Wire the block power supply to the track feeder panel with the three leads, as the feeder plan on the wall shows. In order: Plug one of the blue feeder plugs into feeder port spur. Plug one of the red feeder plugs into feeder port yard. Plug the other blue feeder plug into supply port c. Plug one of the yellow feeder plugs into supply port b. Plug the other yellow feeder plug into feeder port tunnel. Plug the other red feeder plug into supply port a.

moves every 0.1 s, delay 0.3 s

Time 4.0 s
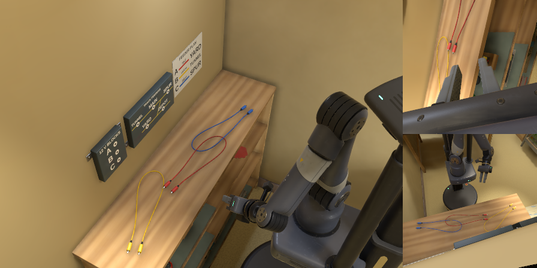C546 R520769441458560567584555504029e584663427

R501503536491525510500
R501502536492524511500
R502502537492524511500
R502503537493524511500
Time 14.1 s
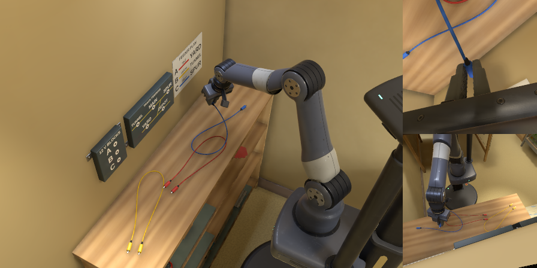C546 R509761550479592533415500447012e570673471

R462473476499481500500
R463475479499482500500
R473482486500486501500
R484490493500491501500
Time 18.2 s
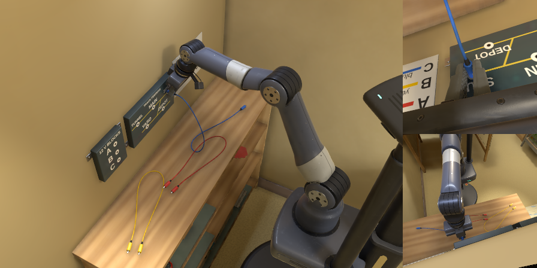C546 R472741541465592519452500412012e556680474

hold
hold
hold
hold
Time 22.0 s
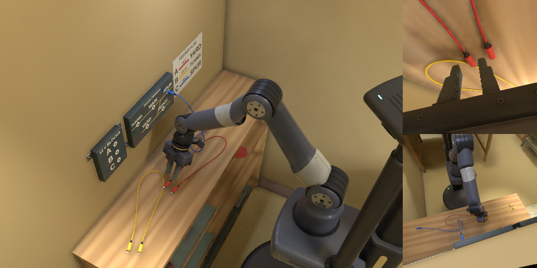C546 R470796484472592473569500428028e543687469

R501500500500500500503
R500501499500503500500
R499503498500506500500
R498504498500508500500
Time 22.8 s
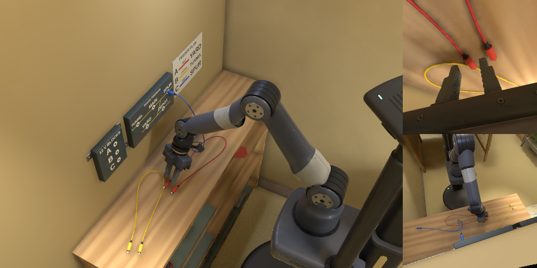C546 R469799483470592476562500422031e542688468

R497510497500502500500
R497510497
R498507498
R499503499
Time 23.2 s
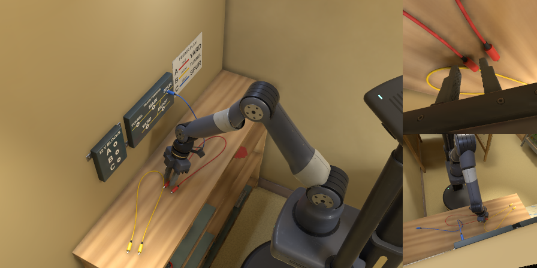C546 R468802482468592479554500416031e541688467

hold
hold
R502499500500500500469
hold
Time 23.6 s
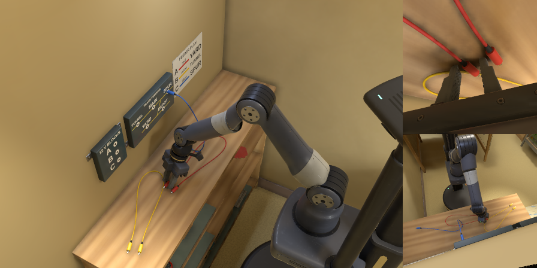C546 R467805481467592479554500416031e539690467

hold
hold
hold
hold
hold
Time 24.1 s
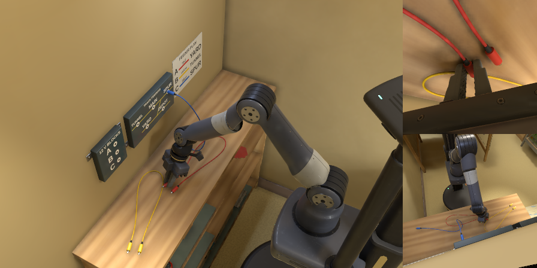C546 R467804481468592479554500416012e539690467

hold
R502492501500501500500
R503484503500503500500
R504475504500508500500
R503470505500513500500
R503468505500517500500
R504469506500518500500
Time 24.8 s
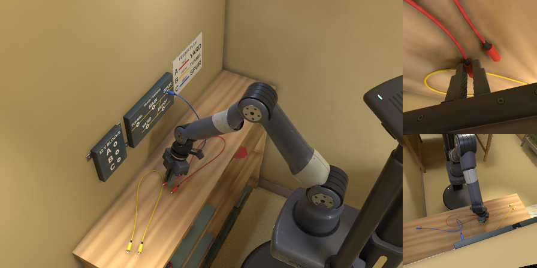C546 R467801482467592480552500414012e541688467

R504472507500519500500
R503475507500519500500
R502478508500519500500
R501479510500519500500
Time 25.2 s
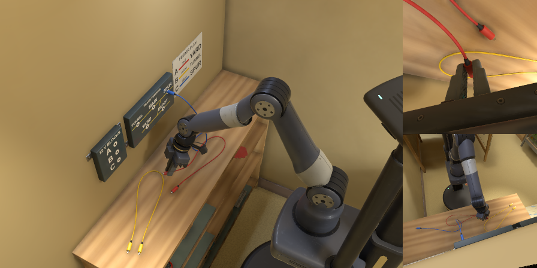C546 R469788484463592488530500405012e549680462

R499478511500519500500
R496476513500519500500
R493473515500519500500
R490470517501519500500
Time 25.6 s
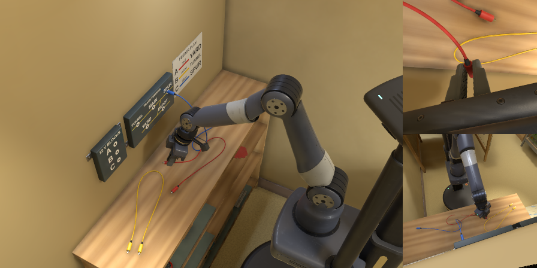C546 R470778488461592499501499400012e555676459

R487468518501518499500
R485467519500517500500
R486473516500514500500
R490483511500509500500
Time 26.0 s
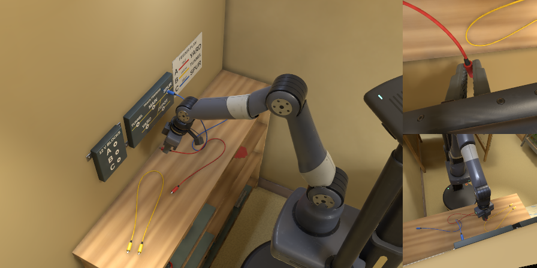C546 R466766495462592511472500404012e557674457

R495492506500504500500
R499497502
hold
hold
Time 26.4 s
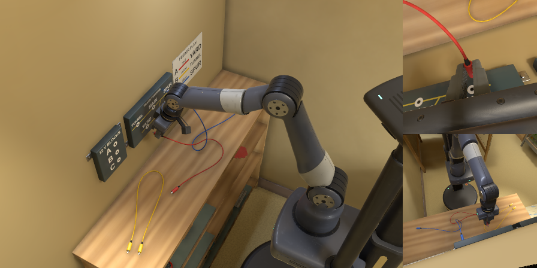C546 R461755501466592518453500412012e554676458

hold
hold
R501499501
R501499503
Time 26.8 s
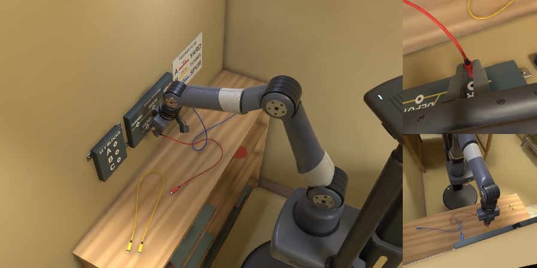C546 R460755502466592519452500412012e554676458

R500500505
R499499505500501501500
R498499505
R498499505
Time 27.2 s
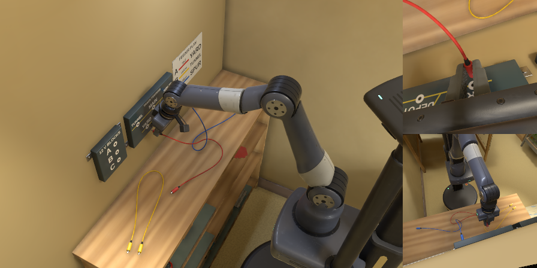C546 R460755503466592518452500412012e554676458

R497499504
R497499503
R497499503
R496499503
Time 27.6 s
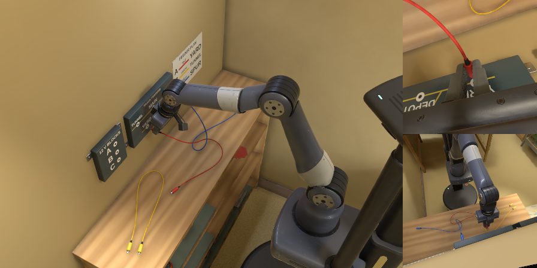C546 R459755505466592519452500412012e552677459

R496499503
R496499502
R496499502
R496499502
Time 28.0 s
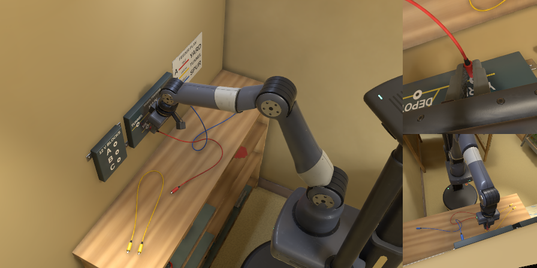C546 R457755506466592519452500412012e551678460

R495499503
R494499503
R493500504
R491500504
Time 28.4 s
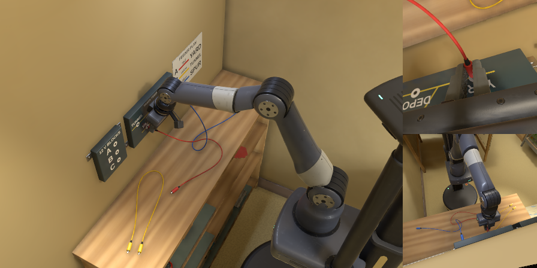C546 R455754507466592519451500413012e549680461

R491500504
hold
hold
R498500501
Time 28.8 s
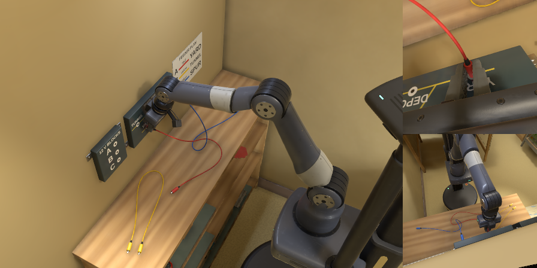C546 R454754508467593518451500413012e547681462

R501500499
R502500498
hold
hold
R501499499500499500516
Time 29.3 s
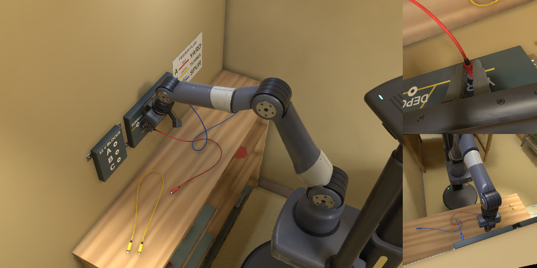C546 R454755508466592519452500413012e548681462

hold
hold
R501499500
hold
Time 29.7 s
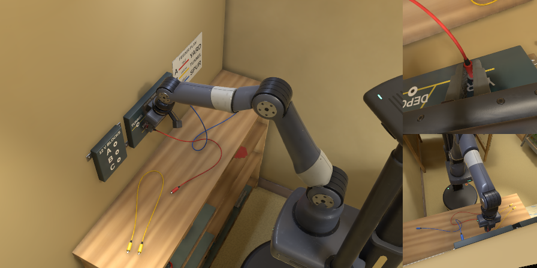C546 R454755508465592519452500412014e548680462

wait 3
R505491499
R510482500500501500500
R519476507500506500500
R527475516500511500500
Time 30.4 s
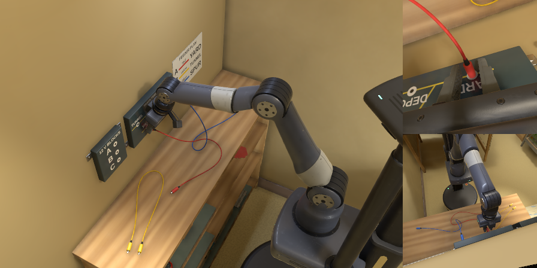C546 R454755508465592519452500412028e548680462

R534474525500513500500
R539475530500514500500
R541479534500516500500
R541484536500517500500
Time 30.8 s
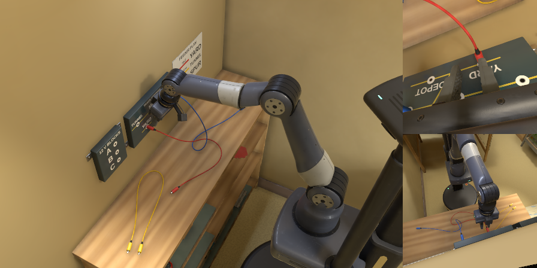C546 R461746511467592522445500417028e555676460

R540490539500517500500
R541495540500518500500
R540501541500519499500
R539505541501519499500
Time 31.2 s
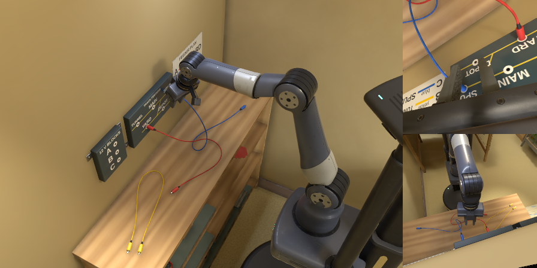C546 R479737525473592529427499432028e564671461

R536512540501519500500
R535517539500519500500
R534523537500519500500
R533526536501519499500
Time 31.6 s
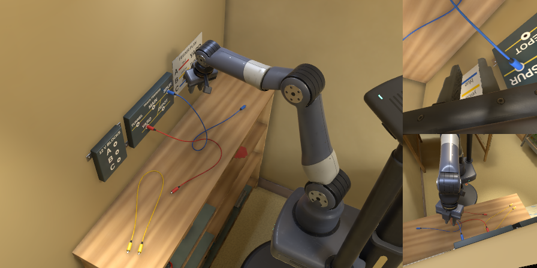C546 R496737542482592535411500455028e569671465

R533530533501519499500
R531533531500519500500
R530536529500519500500
R529538527501519500500
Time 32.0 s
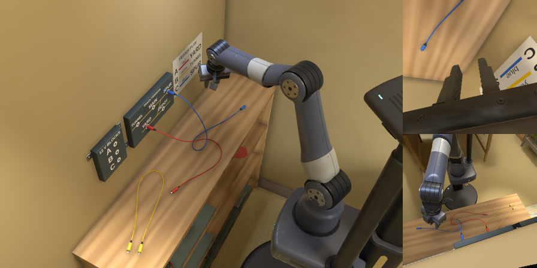C546 R512746559493592539402500482028e569674473

R529540524501518500500
R529541522500518500500
R529542519500518499500
R529542517501518499500
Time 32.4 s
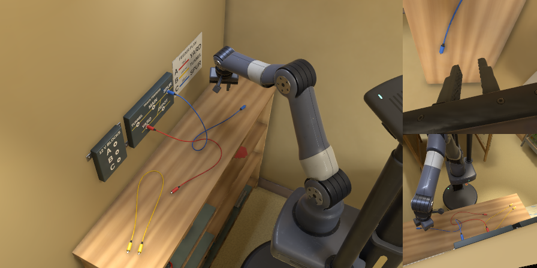C546 R525762572504592540401500511028e567680483

R528543515501517500500
R526541513500516500500
R520533509500513500500
R512522506501508500500
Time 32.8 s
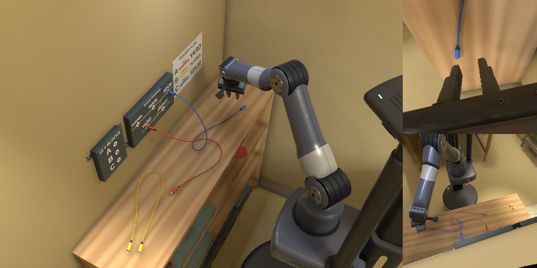C546 R538781580515592537408500538028e566688494

R505510503501504500500
R502503500500501500500
hold
hold
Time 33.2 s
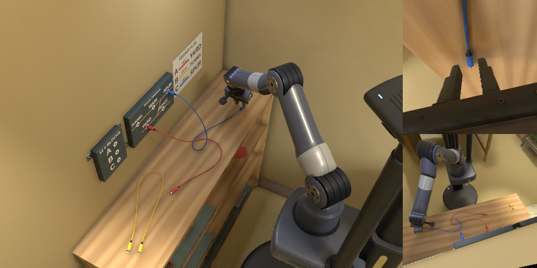C546 R546796585522592534417500555028e565697502

hold
hold
R499499499
hold
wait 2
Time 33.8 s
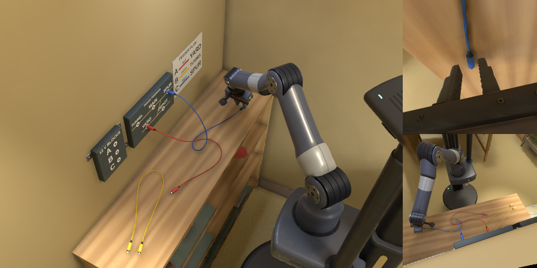C546 R547797585522592533417500556028e565697503

R503506502
R506512505
R506513506
R504510504
R503508503
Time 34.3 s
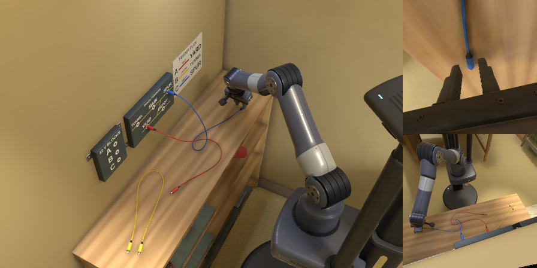C546 R547798586522592533417500556028e565698503

R502506502
hold
R501500500
R501499499500500500472
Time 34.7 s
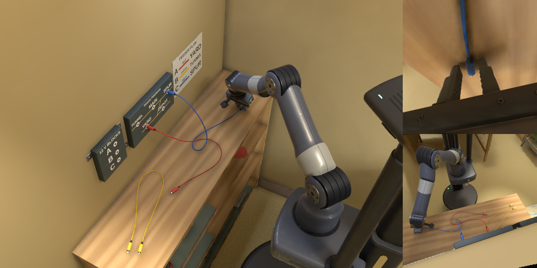C546 R548803588522592533417500556028e565701506

hold
hold
hold
hold
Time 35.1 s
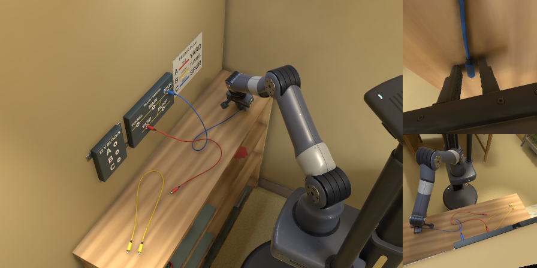C546 R549804588522592533417500556023e565702506

hold
R499491496
R496483491500499500500
R489477480500494500500
R484475469500489500500
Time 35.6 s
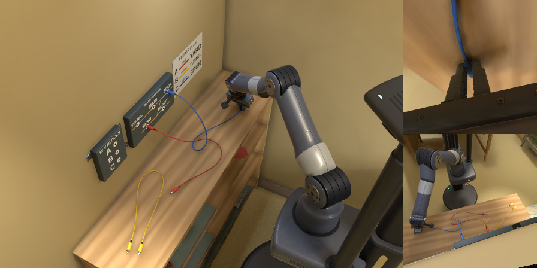C546 R549804588522592533417500556012e565702506

R480473460500486500500
R479474457500485500500
R479476456500485500500
R478477456499485500500
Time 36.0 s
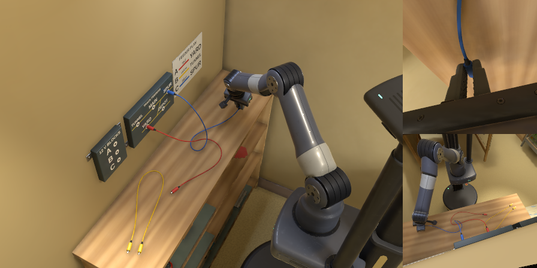C546 R544795580519591535413500548012e565693499

R477478456499485500500
R476479456500484500500
R474480455500483500500
R473481455499483501500
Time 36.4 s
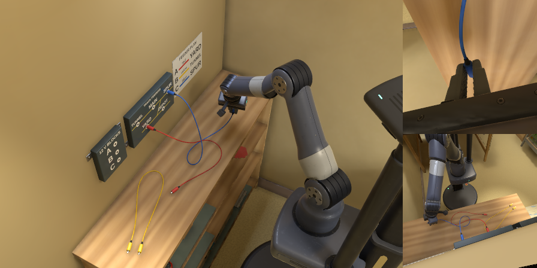C546 R534785561511591539404500527012e566680483

R472483455499483501500
R471484456499482500500
R469485457499482500500
R468487458500482500500
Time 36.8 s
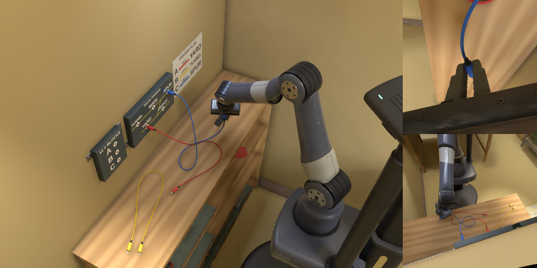C546 R522776542501591541400500502012e568672469

R466488458500482500500
R465489458499483500500
R464489460499483501500
R462490460499483501500
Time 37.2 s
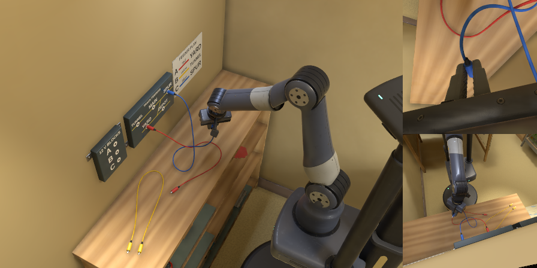C546 R508770523490591540403501475012e570669459

R461491462500484501500
R461492463500485500500
R461492463499486500500
R460492464499486500500
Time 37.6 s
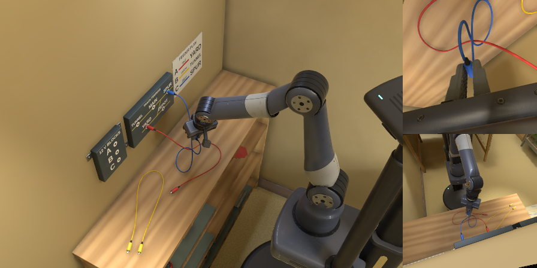C546 R491765505480591535413500451012e568668453

R459492464500486501500
R458492465500486501500
R458492465499487501500
R458492466499488501500
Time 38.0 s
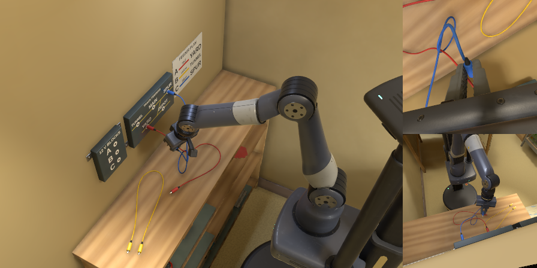C546 R473762489474592530426501433012e561670449

R458492468500488500500
R460493471500489500500
R468494478500492501500
R478496486500495501500
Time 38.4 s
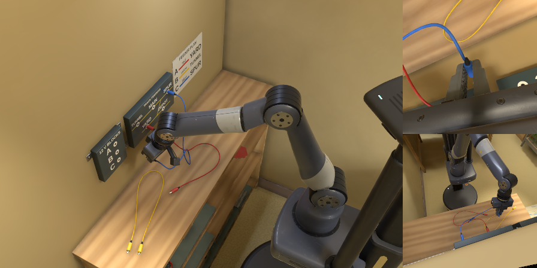C546 R454758474468592524441500420012e551675446

R490497494
hold
R501499500
hold
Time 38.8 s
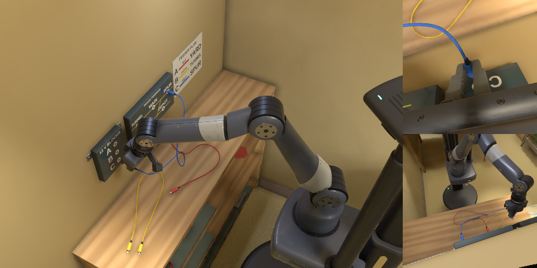C546 R439756464465592520451501413012e541682444

hold
hold
R502498502
R503498502
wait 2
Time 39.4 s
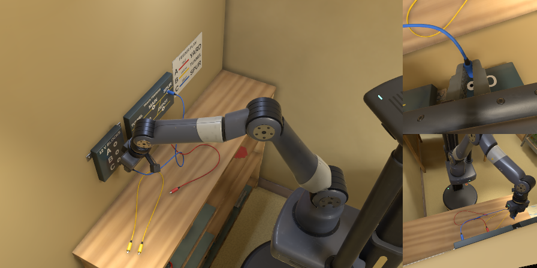C546 R438756463465591520451500413012e541683443

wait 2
R501499501
R501499503
R500499505
R499499506
R499499505
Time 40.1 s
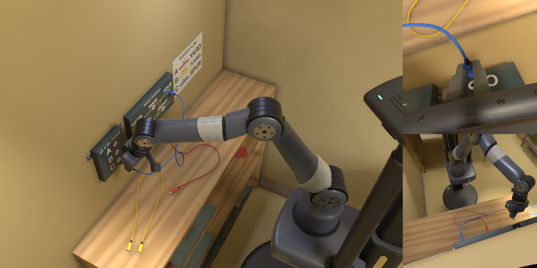C546 R439756464465591520451500413012e541682444

R498499505
R498498504499500501500
R497499504
R497499504
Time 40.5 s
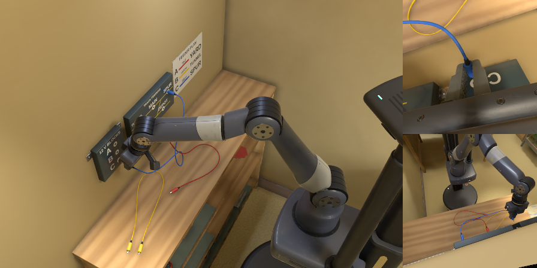C546 R438756466465592520451500413012e540683445

R496499503
R496499502
R497499503
R497499503
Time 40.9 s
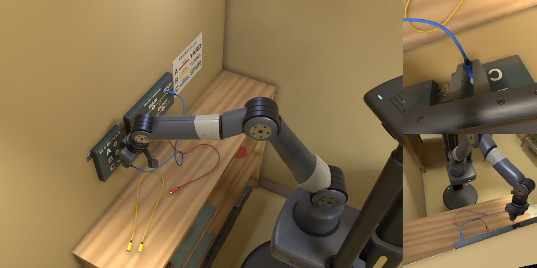C546 R436756468464591519451499413012e539684446

R496499503
R495499504
R495499504
R494499504
